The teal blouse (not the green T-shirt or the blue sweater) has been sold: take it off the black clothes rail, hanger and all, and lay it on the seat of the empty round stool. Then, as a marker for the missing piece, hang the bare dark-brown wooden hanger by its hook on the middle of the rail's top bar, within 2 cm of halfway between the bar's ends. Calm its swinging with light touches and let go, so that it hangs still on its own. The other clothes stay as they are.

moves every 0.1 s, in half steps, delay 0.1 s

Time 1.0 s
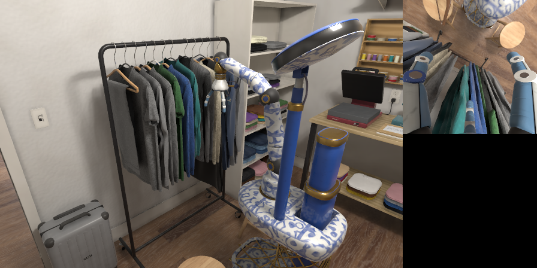C524 R526605585500600500425500434142t500418647i571541647m429541647e581581540

hold
R501494498502506504500t500506500i495497500m505497500
R499484497504514509500t500512500i490494500m510494500
R499476494504522517500t500511500i490494500m510494500
R499472494506528520500t500509499i491495499m509495499
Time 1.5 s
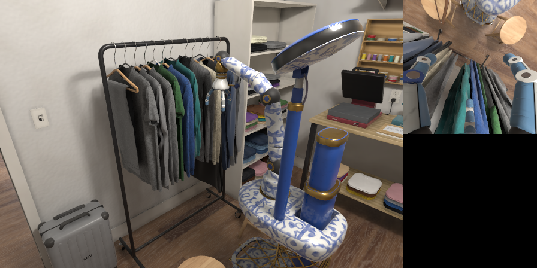C524 R526603584496600502421498439129t500427647i563536647m437536647e582581538

R500466493508534524500t500506500i491495500m509495500
R499462490509536527500t500505500i490495500m510495500
R499462490508538529500t500506500i490494500m510494500
R498462492508538529500t500507500i490494500m510494500
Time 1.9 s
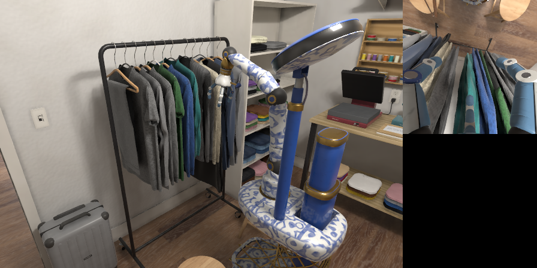C524 R525596583480597510410485459107t500435647i552530647m448530647e587579531

R498460492509538527500t500508500i490494500m510494500
R498460492509538527500t500508500i490494500m510494500
R498462489509538527500t500508500i490494500m510494500
R498462489509538527500t500508500i490494500m510494500
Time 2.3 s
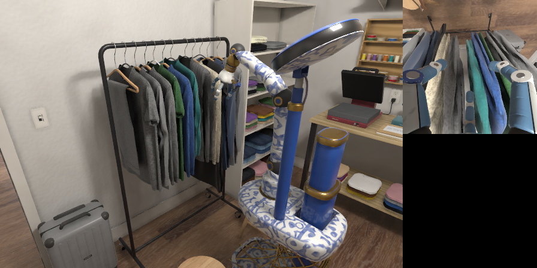C524 R524588582466591523406469484082t500445647i540523647m460523647e592578522

R496462491509536527500t500508500i495497500m504497500
R496464491509534527500t500511500i495497500m505497500
R498468492508532524500t500512500
R498472492508528521500t500503500i494497499m506497499
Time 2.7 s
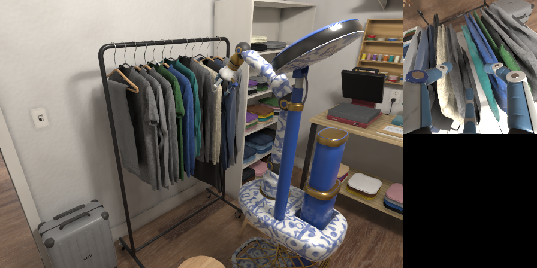C524 R523580580457582539412452505063t500457647i532519647m467519647e596578512

R499478494505524518500t500513496i481489493m519489493
R499482494505520515500t500504500i500501500m500501500
R499488497504512509500t500510498i493496498m508496498
R498494499t500498502i510505503m491505503
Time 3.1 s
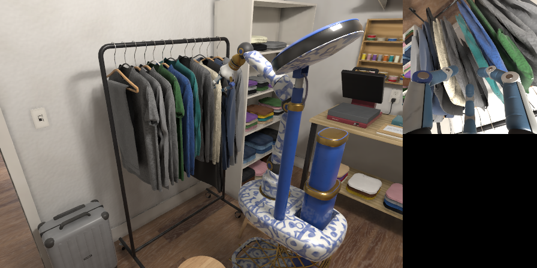C524 R523576579455575548420442516038t500467645i521512644m479512644e598579506

hold
Ri507504502
Rt500498500
R500496500i501501500
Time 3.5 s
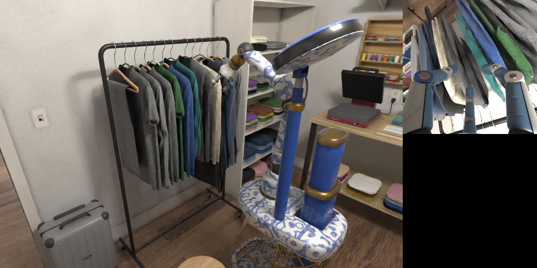C524 R523575579455574550421441517052t500465647i530517647m471517647e598579505

R500484500m499501500e497486498
R500470500e498468496
R500456500e498456499
R502446501e497454508
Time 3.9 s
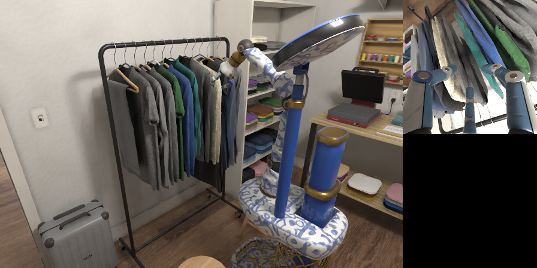C524 R523571579455574550421441517054t500465646i531517647m470518647e597576505

R502446501e497456508
R499454502e498456503
R500458500e500456500
R500456500e500456500
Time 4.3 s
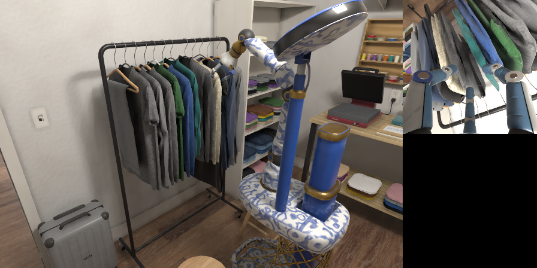C524 R523560579455574550421441517054t500465646i531518647m469518647e597567506

R502458501e501456498
R500456500e500456500
R500456500e500456500
R500458500e500456500
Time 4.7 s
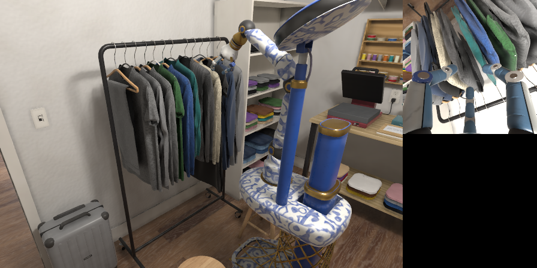C524 R523551579455574550421441517054t500465646i531518647m469518647e597558506

R499466502e502458494
R500476500e504466491
hold
hold
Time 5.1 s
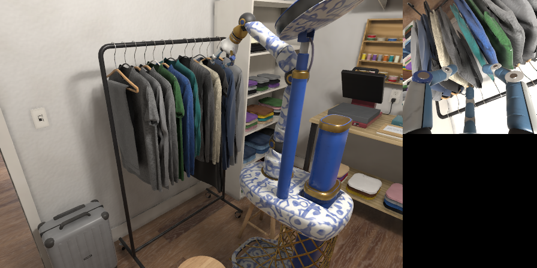C524 R523545579455574550421441517054t500465646i531518647m469518647e597549505

hold
hold
hold
R492500509493512507500t500499500i501501500m499500500
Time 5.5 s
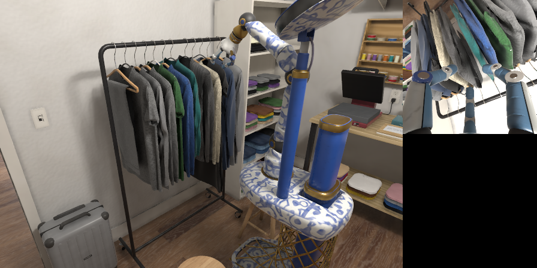C524 R523545579455574550421441517054t500465646i531518647m469518647e598549505

R482500517485524516500
R474498526479532525500
R470498528475538532500
R465498532471546538500
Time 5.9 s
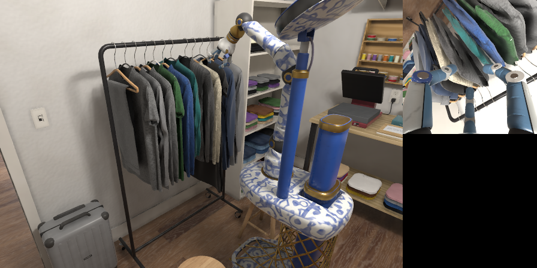C524 R519545583455574549434435537056t500464646i531518647m469518647e595549508

R460500536467552541500
R458500540465556544500
R457498541464558546500
R457498541464558546500
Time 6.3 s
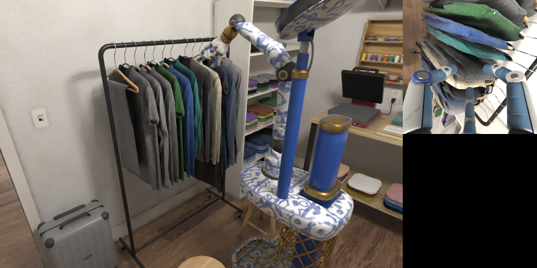C524 R511545591452572550475434571056t500464646i531518647m469518647e592548516

R454498542464558546500
R454498542463558547500
R455498540463558547500
R454498542464558546500
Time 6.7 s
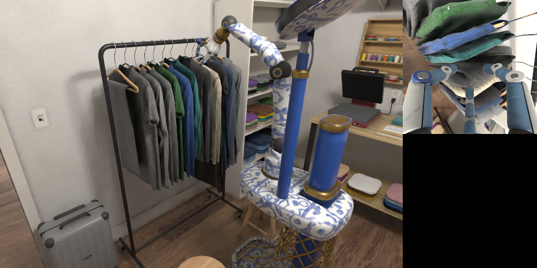C524 R501544599450570551528457586056t500464646i531518647m469518647e588548529

R453502544464558546500
R450512549468554543500
R449522550472546537500
R452538550483528523500
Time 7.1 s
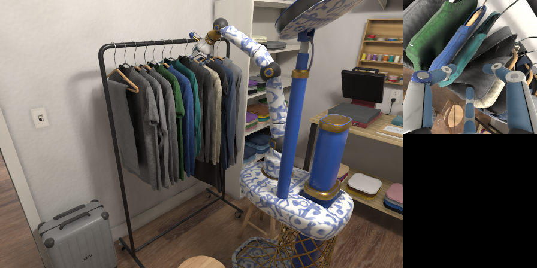C524 R491546609450568554568492573056t500464646i531518647m469518647e580552541

R454552549
R461550542501502503500
R467544536
R471540531
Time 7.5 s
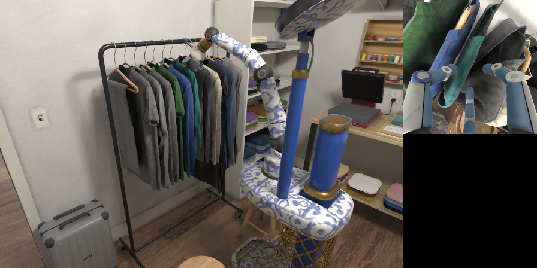C524 R482556618451567555575501566056t500464646i531518647m469518647e574555548

R468536527
R468532520
R469528516
R481516507
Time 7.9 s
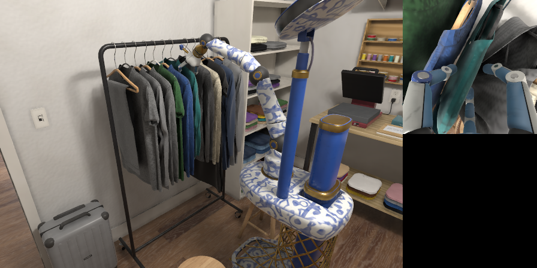C524 R477563623451567555575500566056t500464646i531518647m469518647e570558552

R492506502
hold
hold
hold
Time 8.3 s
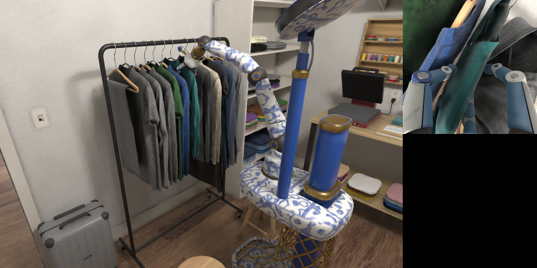C524 R474565624450567555575500567056t500464646i531518647m469518647e568559553

hold
Rt500516501i499499500
Rt500517500
Rt500524494
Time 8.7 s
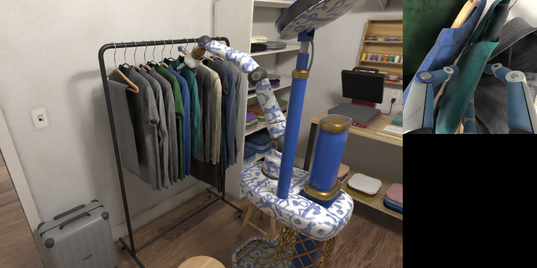C524 R474565624450567555575500567051t500471647i531518647m469518647e568559553

Rt500527488m501498500
Rt500529485m501493500
Rt500528483i501499500m501486499
Rt500527482i501494500m503480498
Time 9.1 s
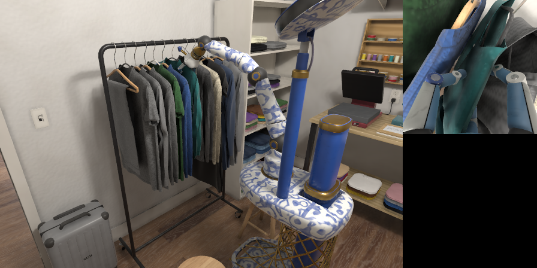C524 R474565624451567555575500567046t500485645i530522647m468527647e568559553

Rt500527481i502489499m507478496
Ri502483498m511476494
hold
hold
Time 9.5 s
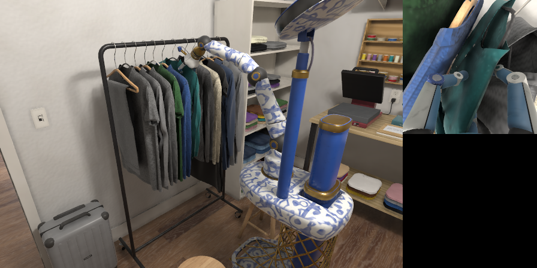C524 R474565624451567555575500567044t500488643i531522647m469525647e568559553

Ri500495500m500491500
Ri500492500m500485500
R500498500i500489500m502481499
Ri501483499m507479498
